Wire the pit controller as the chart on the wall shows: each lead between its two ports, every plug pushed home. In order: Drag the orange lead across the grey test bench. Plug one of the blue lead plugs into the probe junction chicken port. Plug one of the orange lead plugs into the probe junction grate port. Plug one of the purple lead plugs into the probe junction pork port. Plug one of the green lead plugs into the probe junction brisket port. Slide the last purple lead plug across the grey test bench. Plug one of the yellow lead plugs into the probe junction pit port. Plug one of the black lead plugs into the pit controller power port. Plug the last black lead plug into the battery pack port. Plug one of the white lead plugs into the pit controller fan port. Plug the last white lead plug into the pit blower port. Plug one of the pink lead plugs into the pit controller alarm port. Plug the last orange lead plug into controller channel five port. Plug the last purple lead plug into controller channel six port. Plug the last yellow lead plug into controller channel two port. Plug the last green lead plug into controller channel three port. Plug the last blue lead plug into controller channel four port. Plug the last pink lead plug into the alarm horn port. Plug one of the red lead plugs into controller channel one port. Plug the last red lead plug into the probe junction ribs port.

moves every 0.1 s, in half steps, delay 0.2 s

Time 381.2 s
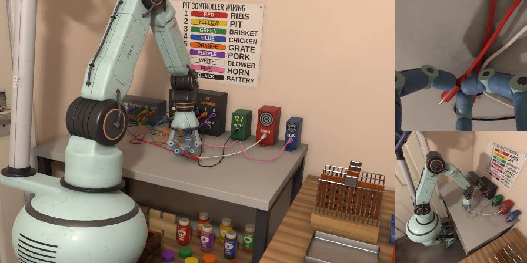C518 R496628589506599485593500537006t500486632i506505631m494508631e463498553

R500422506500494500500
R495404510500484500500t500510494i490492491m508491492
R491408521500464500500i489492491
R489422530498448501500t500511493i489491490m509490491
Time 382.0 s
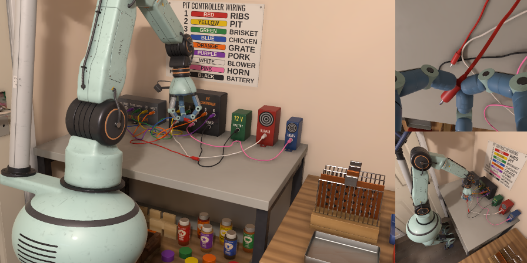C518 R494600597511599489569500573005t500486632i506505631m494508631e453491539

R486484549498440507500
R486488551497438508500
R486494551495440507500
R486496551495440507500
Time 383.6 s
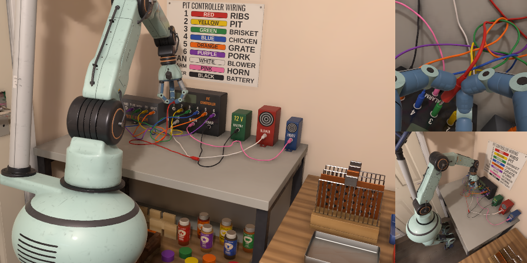C518 R482597641517598491411519542005t500486632i506505631m494508631e455504566

R485534571493448492500
R484546577495458494500
R491552563499474496500
R498546541
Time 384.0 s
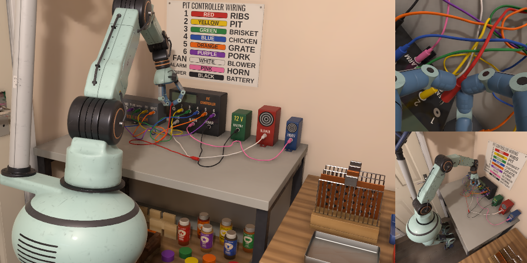C518 R479603655525597493403525500005t500486632i506505631m494508631e453513577

R500526518
Rt500509495i490493492m507491493
R500500500t500508496i492494493m505493494
hold
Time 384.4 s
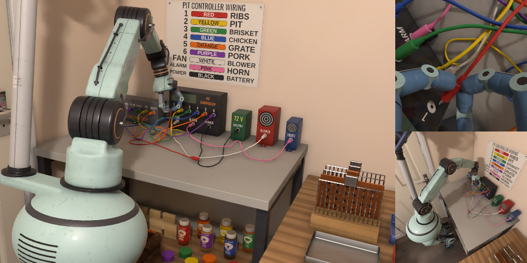C518 R478611663526596495404526493005t500486632i506505631m494508631e452522585

R501500502499500498500
R504500505498500491500
R504502507494500484500
R503502510493500482500
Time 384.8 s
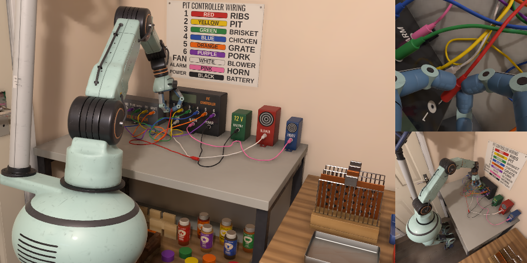C518 R478611663528596494404527493005t500486632i506506632m494508631e452522585

R503502510494500484500
R503502510497500490500
R502502509
R502500506
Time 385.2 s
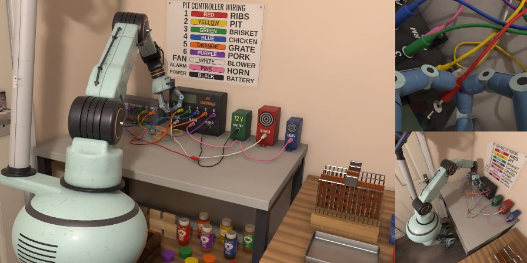C518 R479611665539592490408538491005t500486632i506506632m494508631e450526589

R504500505
Ri492493492m506492493
R501502504t500509495i491492492m507491493
Rt500510494i489492490m508490491
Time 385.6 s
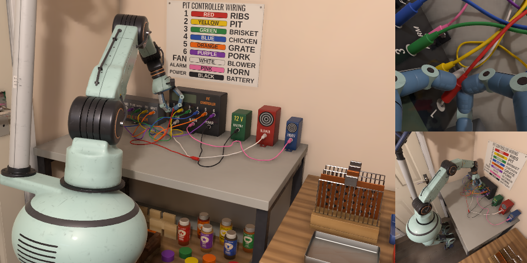C518 R480611666539591490408539491006t500486632i506506632m494508631e449528590

Ri488491489m509490490
hold
R500500503503498500500
R498500504504498502500
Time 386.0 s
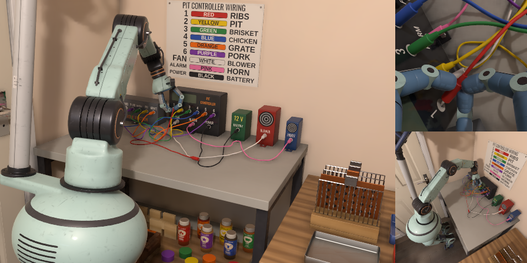C518 R480611666539591490408539491005t500486632i507506632m495508631e450528590

R495500504512500505500
R491502505523500512500
R488500508531498515500
R487498509534498515500
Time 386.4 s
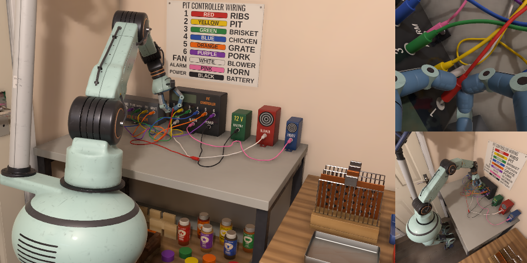C518 R479611666537593497407537493005t500486632i506506632m495508631e450525588

R485498510534496515500t500513492
R484498512531496515500
R486498515525496513500
R493496517517496507500
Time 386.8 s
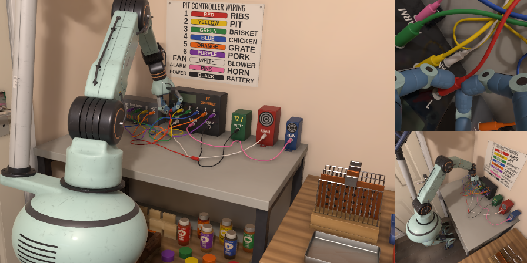C518 R477612667527594520404527500006t500484635i505506631m494507631e451515579

R497498518t500516489i490491490m512492491
R501496520504498502500
R504498523
R505498524503496500500
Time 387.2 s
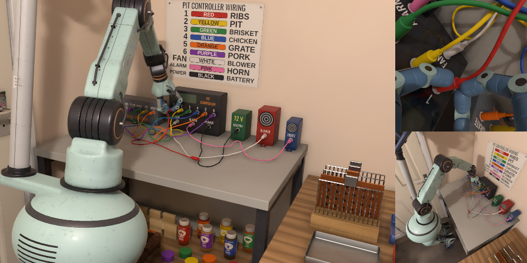C518 R476612669522593528403523502006t500483636i504505631m493506631e452512576

R503496521
R505496525
hold
hold
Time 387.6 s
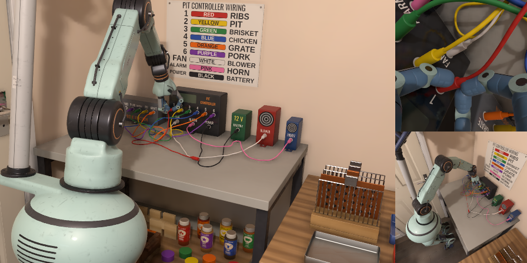C518 R477612670522594528402522502006t500483636i505506631m494506631e453513577

R502498517i488490490
R501498510t500513490i491492492m507492493
R498498504t500505494i501497498m498498498
R496498498t500498496i511503501m490503501
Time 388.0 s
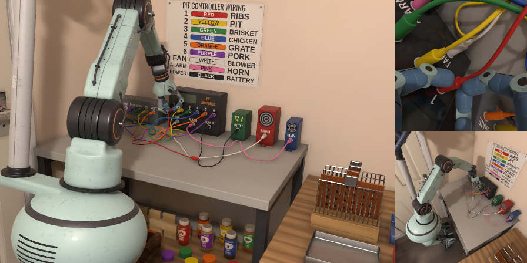C518 R477612670522593529402522502007t500483636i505506631m494507631e453513577

R495498497t500496497i513505502m488504502
R493498492t500496498i515505503m490505503
Ri510503502
Rt500499500i503501501
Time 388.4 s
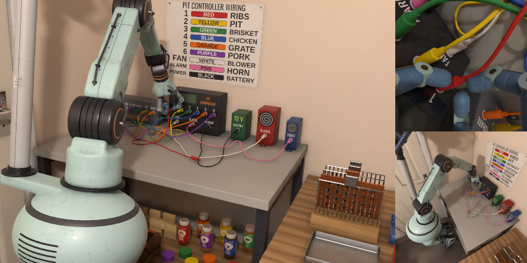C518 R476612670521593530403522501021t500479633i514509632m485509631e453512576

hold
Rt500501500i498499500
R500498497
R502482477
R505466454
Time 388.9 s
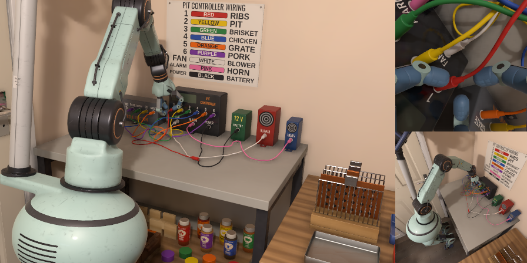C518 R476612669521593530403522500028t500478633i519511633m482511632e453511576

R517462428500502500500
R531468413498506501500
R538478412497522503500
R537484418495540504500
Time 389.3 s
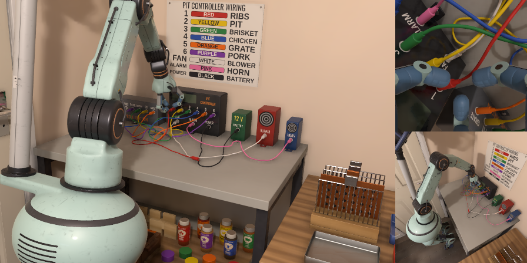C518 R477606660522593530403522501026t500479633i518511633m482511632e453504567

R535490430497550505500
R531492441497556505500
R528496450497558505500
R526496454497556505500
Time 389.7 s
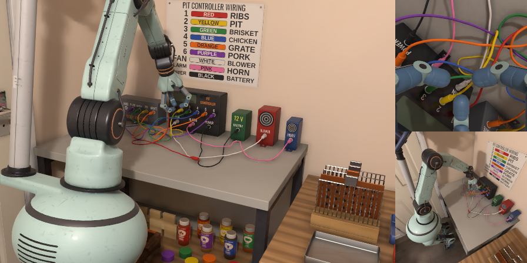C518 R486602642526594523405519526026t500479633i518511633m482511632e453497556

R526496454498556507500
R528496452500558506500
R529498454500558506500
R527498455501558507500
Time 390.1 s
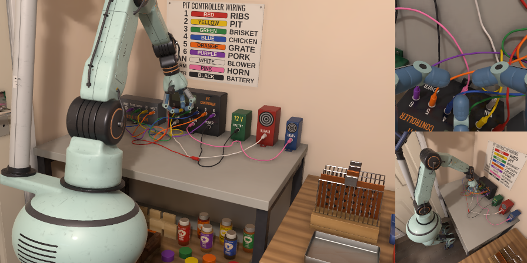C518 R492601631528595510424515563026t500479633i518511633m482511632e454496553

R529498454502558506500
R528500452501556504500
R529500451501556504500
R530498453504558505500
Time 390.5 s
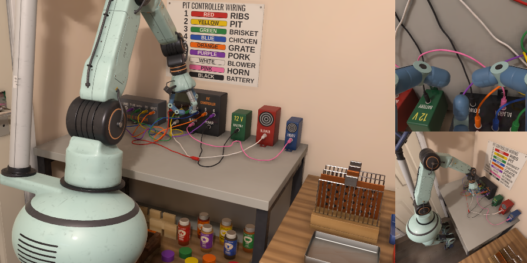C518 R498601620526597500458511590026t500479633i518511633m482511632e455495551

R529498454505558503500
R529500454505556503500
R529500454504556502500
R529500454504556502500
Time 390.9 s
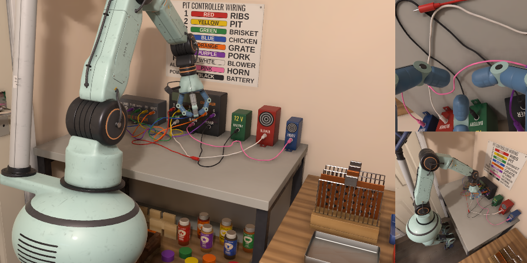C518 R504600609520598493500507600026t500479633i518511633m482511632e457494548

R530500453506558500500
R532500451506556500500
R537502442506554500500
R542502432504552499500
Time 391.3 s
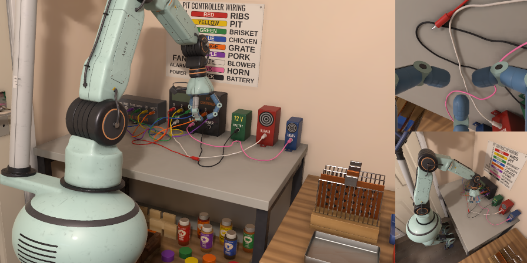C518 R511601599515598489543503590026t500479633i518511633m482511632e459494545

R540502436504536499500
R534502447502518499500
R519500470
hold
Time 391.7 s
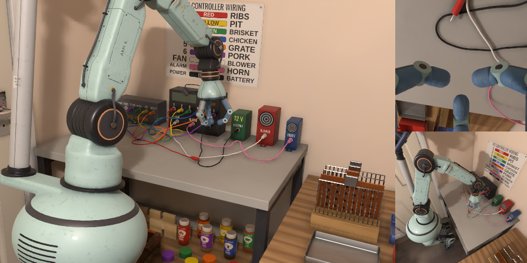C518 R519601585511599489572500569026t500479633i518511633m482511632e460492541

R500500500
hold
hold
B500504500
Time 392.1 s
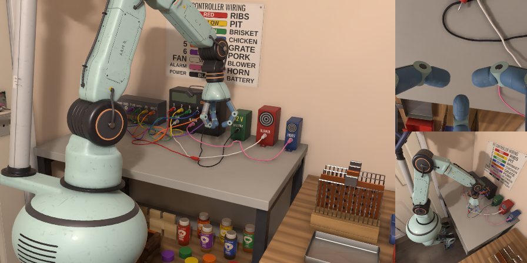C518 R521601581511599489574500567026t500479633i518511633m482511632e461492540

B501512500
R496500501500502500500 B501520500
B501526500
R498498501 B502529500
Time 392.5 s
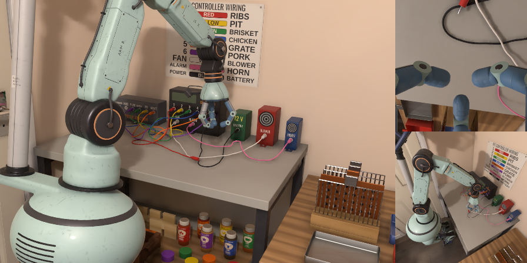C518 R519601583511599489574500567026t500479633i518511633m482511632e459492541

B502530500
B502527499
B501521499
B500513500
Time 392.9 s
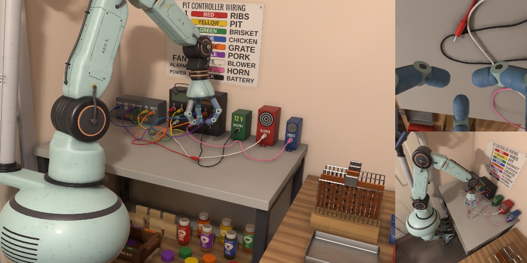C518 R507601589511599488574500567026t500479633i518511633m482511632e448492547

hold
hold
hold
hold
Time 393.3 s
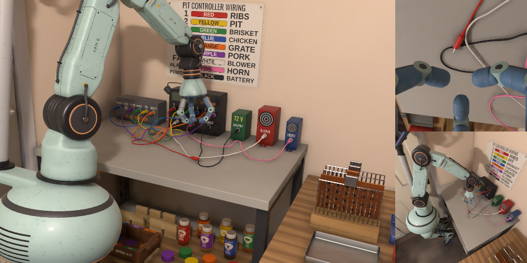C518 R503601591511599488575500567026t500479633i518511633m482511632e442492550

hold
hold
hold
R498520501
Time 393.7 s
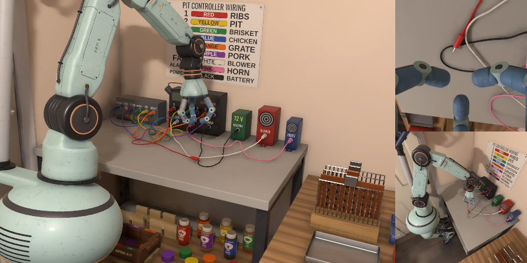C518 R503601591511599489575500567026t500479633i518511633m482511632e443492549

R496540501
R497546500
R498538501
R498522501
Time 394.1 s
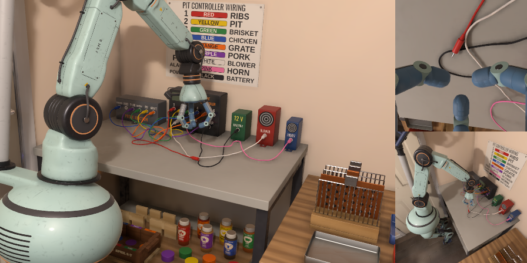C518 R503607591511599488575500567026t500479633i518511633m482511632e444493551

R500508500
hold
hold
R502516493500498500500
R505534488
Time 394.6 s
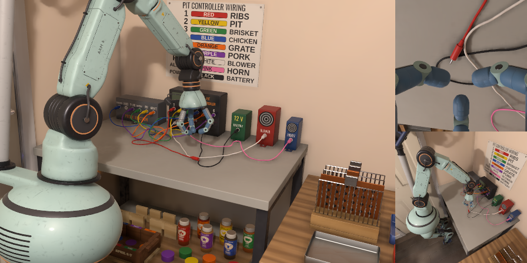C518 R503611591511599488574500567026t500479633i518511633m482511632e446494553

R504554489500494500500
R502568493500488500500
R500562497
R499548498500498500500
